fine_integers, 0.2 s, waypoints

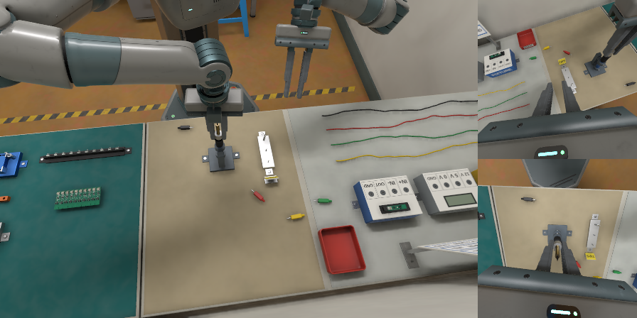R 508 -175 151, 0 0 -100, 49 87 0, 20. L 524 53 209, 47 -32 -82, -56 -83 0, 24. Base. Camera 856 -319 777, -36 22 -90, 50 87 1
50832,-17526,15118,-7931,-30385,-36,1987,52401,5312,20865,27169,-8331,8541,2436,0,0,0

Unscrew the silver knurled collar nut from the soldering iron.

50825,-17548,15316,1503,-31383,95,1206,52381,5281,20875,27176,-8338,8540,2436,-3,9,-3
